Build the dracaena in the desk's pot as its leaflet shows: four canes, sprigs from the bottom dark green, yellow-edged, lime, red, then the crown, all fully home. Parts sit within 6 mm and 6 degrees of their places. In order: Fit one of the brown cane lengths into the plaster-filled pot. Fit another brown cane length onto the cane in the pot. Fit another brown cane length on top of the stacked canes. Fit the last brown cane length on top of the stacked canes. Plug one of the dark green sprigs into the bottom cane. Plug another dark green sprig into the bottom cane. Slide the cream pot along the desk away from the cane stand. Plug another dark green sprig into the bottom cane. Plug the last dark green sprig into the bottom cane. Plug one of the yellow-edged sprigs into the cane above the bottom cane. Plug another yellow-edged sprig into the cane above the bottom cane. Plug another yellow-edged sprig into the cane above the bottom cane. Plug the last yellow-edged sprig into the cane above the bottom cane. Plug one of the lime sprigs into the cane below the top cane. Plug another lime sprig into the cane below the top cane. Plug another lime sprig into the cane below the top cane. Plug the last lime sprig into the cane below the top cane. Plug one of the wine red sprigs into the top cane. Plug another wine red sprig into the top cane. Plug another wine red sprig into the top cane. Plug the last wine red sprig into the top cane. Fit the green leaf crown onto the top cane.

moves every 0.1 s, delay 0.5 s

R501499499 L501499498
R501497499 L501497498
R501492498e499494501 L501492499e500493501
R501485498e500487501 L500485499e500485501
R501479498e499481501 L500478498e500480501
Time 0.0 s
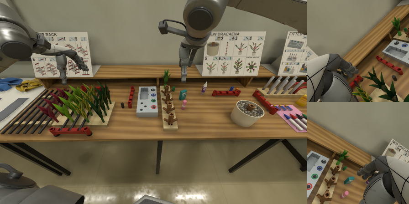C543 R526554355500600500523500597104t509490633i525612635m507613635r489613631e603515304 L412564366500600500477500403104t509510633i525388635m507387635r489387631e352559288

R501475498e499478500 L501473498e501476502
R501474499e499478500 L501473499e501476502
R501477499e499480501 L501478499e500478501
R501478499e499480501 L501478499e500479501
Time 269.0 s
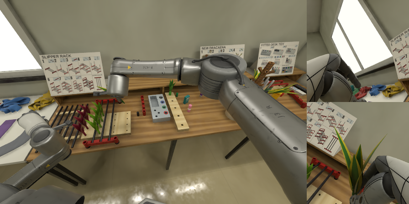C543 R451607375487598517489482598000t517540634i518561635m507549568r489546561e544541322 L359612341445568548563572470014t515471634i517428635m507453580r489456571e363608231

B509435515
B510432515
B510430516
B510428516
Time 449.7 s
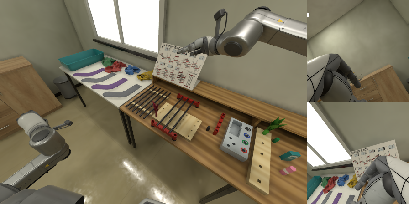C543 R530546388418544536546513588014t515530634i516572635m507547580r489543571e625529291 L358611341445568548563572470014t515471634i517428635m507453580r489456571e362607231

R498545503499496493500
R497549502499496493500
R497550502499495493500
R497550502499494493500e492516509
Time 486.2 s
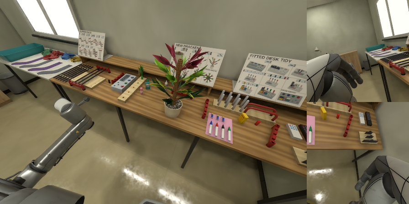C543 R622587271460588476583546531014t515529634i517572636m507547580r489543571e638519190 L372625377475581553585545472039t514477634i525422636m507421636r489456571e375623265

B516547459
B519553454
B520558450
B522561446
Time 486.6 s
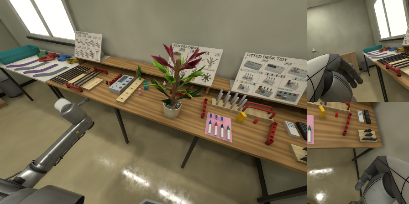C543 R621587271460588476583546531014t515529634i517572636m507547580r489543571e637519191 L372624378474580553585545473039t514477634i525422636m507421636r489456571e374623266

B523564444
B524566442
B524566442
B524565442
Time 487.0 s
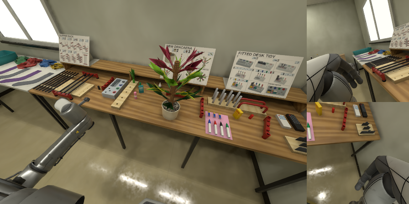C543 R621587271460588476583546531014t515529634i517572636m507547580r489543571e638519191 L372624378474581553585545473039t514477634i525422636m507421636r489456571e375623266

B523564444
B521560447
B519556451
B517550456
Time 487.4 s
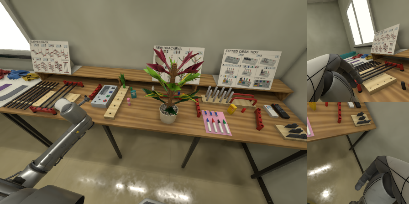C543 R622587271460588476583546531014t515529634i517572636m507547580r489543571e639519190 L372625378474581553585545473039t514477634i525422636m507421636r489456571e375623266

B515544461
B513537467
B510529474
B507521482
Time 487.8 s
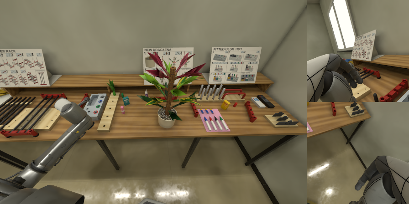C543 R622587271460588476583546531014t515529634i517572636m507547580r489543571e639519190 L373625377475581553585545472039t514477634i525422636m507421636r489456571e376623265

B503512490
hold
hold
hold
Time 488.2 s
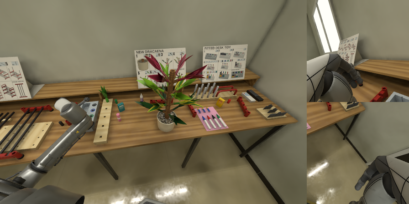C543 R622587270460588476583546531014t515529634i517572636m507547580r489543571e639519189 L373625377475581553585545472039t514477634i525422636m507421636r489456571e376623265

hold
hold
hold
hold
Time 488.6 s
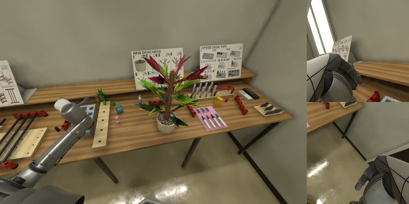C543 R622587270460588476583546531014t515529634i517572636m507547580r489543571e639519189 L373625377475581553585545472039t514477634i525422636m507421636r489456571e376623265

hold
L502501502500500499500
L503504507500500497500
L505507513501501495500
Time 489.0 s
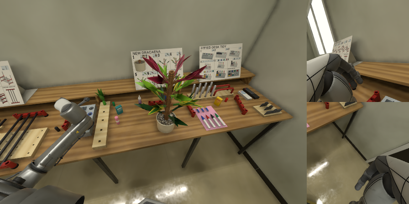C543 R622587271460588476583546531014t515529634i517572636m507547580r489543571e638519190 L372625377474581553585545472039t514477634i525422636m507421636r489456571e375623265

L507510518501501494500
L510514524501501492500e511504519
L513516529501502490500
L515519533501502488500
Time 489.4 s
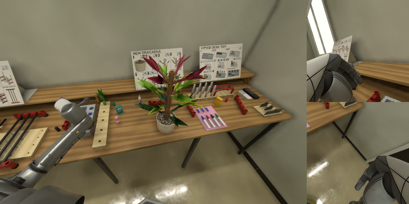C543 R622587271460588476583546531014t515529634i517572636m507547580r489543571e638519190 L373625378475581553585545472039t514477634i525422636m507421636r489456571e376623266

L516521536502502486500
L518522538502502486500e520504528
L518521537502502486500e519501528
L516520534502502487500e519500525
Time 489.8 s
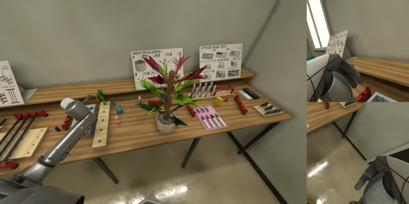C543 R622587271460588476583546531014t515529634i517572636m507547580r489543571e638519190 L376630386483582554589537472039t514477634i525422636m507421636r489456571e380625272

L514518530502501489500e518500522
L512517524501501492500e515500519
L510514518501501493500e512500515
L507511512501500495500
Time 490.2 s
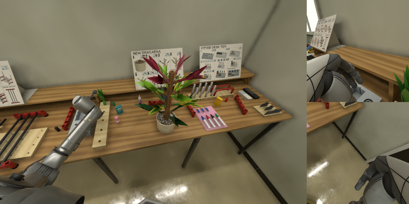C543 R622587270460588476583546531014t515529634i517572636m507547580r489543571e638519189 L384639401501583556593520470039t514477634i525422636m507421636r489456571e388627283

L503507507500500497500
L501503503
hold
hold
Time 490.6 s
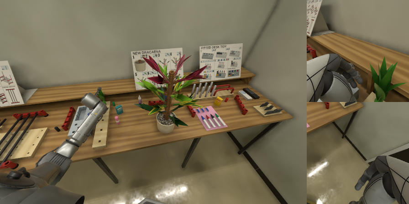C543 R621587270460588476583546531014t515529634i517572636m507547580r489543571e638519189 L391648415515581557595505468039t514477634i525422636m507421636r489456571e395627292

hold
hold
L500504502t500498500i500503500m500503500
L501508505t500497499m500503499
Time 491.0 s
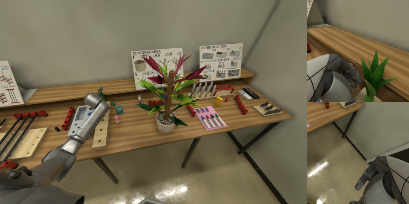C543 R621587270460588476583546531014t515529634i517572636m507547580r489543571e638519189 L394651419520580557595500468039t514477634i525422636m507421636r489456571e398627295

L502511507t501492498i500504499m500505498r500500498
L503512508501500500500t500499500i500501500m500501500r500500501
L503513508t500497500i500502500m500502500r500501500
L502512508t499503501i500499500m500499501r500500501
L501511507500500499500
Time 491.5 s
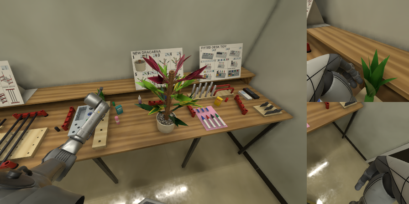C543 R622587270460588476583546531014t515529634i517572636m507547580r489543571e638519189 L394652419519580557595500468038t514476634i525423636m507422636r489456571e399627295

L501509506
L501504503
hold
hold
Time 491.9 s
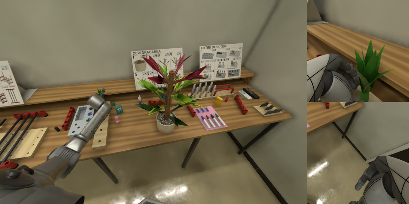C543 R621587270460588476583546531014t515529634i517572636m507547580r489543571e638519189 L395657423519580557595500467030t515472634i525426635m507425635r489457571e402627298

L499500499
hold
Lt500498500i500501500m500502500
Lt501495500i500504500m500505500
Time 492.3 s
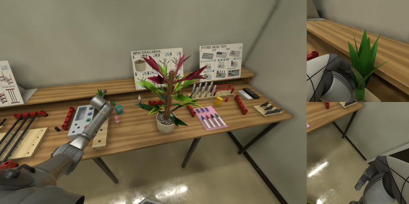C543 R621587270460588476583546531014t515529634i517572636m507547580r489543571e638519189 L396661426520579557595499467033t515474634i525425635m507425635r489456571e404627300

Lm500505500
Lt501496500i500504500m500505500
Lt501496500i500504500m500505500
Li500504500m500506500
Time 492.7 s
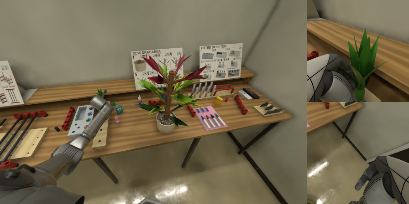C543 R621587270460588476583546531014t515529634i517572636m507547580r489543571e638519189 L396661426520579557595500467033t515474634i525425635m507425635r489456571e404627300

Lt501497500i500504500m500501499
Lt500501500i500504500m500500499
Li500504500
Lt500499500i500501500
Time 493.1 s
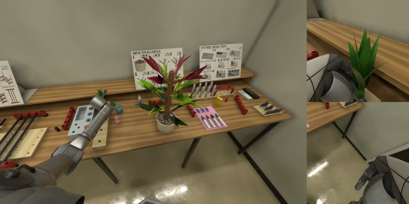C543 R621587270460588476583546531014t515529634i517572636m507547580r489543571e638519189 L396661426520579557595500467022t515469634i525429635m507431636r489456571e404627300

Lt501492498i500501499m500503499
Lt501487497i499503499m500505498r500500497
L500498499t501489497
L499494499t501491498i499505499m499506498r500500497
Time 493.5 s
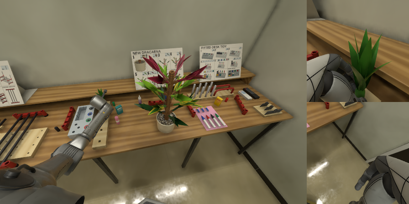C543 R621587270460588476583546531014t515529634i517572636m507547580r489543571e638519189 L396661426520579557595500467019t515468634i526434635m507432635r489456571e404627300

L499489499t500491498r500500497
L499486499t501491497r500500497
L500485499t501490497i499505498m500505498r500500497e495496502
L500485498t501489497r500499497e494496501
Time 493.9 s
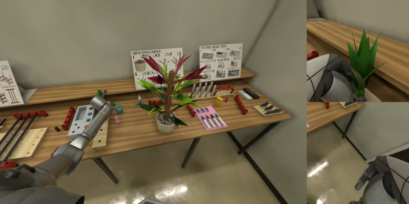C543 R621587270460588476583546531014t515529634i517572636m507547580r489543571e638519189 L396661426520580557595500467016t516466634i526434635m507432635r489456569e404627300

L501484497501501500500t501489497r500499497
L503484495501502500500t500489497r500499497
L505483493500502499500t500489497m500506498
L507478491500503499500t500488497r500499498
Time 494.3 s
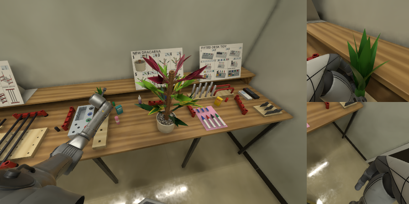C543 R621587270460588476583546531014t515529634i517572636m507547580r489543571e638519189 L396657426520579557595500468016t516466634i525434635m506433635r489456566e403627300

L510472490501504499500t500488497
L515465489501505499500t500487496i499506498r499498499e491497497
L519459489501506498500t500487496m500507497e490494500
L522455491502508498500t500487496
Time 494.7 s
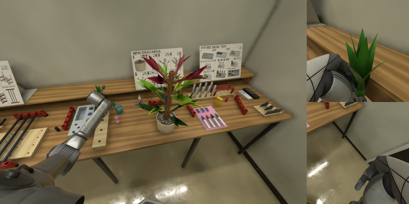C543 R621587270460588476583546531014t515529634i517572636m507547580r489543571e638519189 L397650424521579558594500466016t516466634i525434635m507433635r489455562e401626299

L525454494502509498500t500487496
L527454498502510498500t500487496
L529455500502510498500t500487496e499487517
L531456502502510498500t500487496e500485519
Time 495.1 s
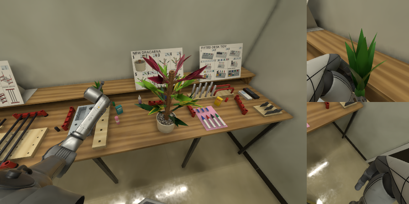C543 R621587270460588476583546531014t515529634i517572636m507547580r489543571e638519189 L402638420526578557592499460016t516466634i525434635m507433635r489453560e398625297

L532457502502511498500t500487496e502485521
L532458503503511498500t500487496e504485521
L532458504503512498500t500487496
L533458503503512498500t500487496
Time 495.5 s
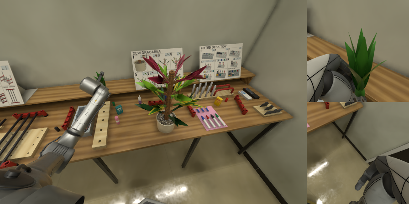C543 R622587270460588476583546531014t515529634i517572636m507547580r489543571e638519189 L414618418535575556586498449016t516466634i525434635m507433635r488453560e396623300

L533458502504512498500t500487496
L533458501504513499500t500487496
L532458500504513499500t500487496
L532457499504513499500t500487496e506480521
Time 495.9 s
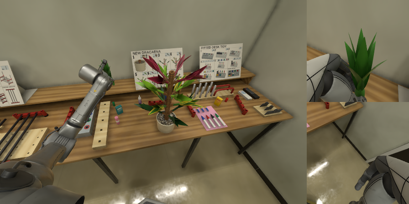C543 R621587270460588476583546531014t515529634i517572636m507547580r489543571e638519189 L429600419545572552577498436016t516466634i525434635m507433635r488453560e397617308

L531457497504512499500t500487496e506479520
L530457494504512499500t499487496e507478519
L530457492504513500500t499487496
L530457491504513500500t499487496
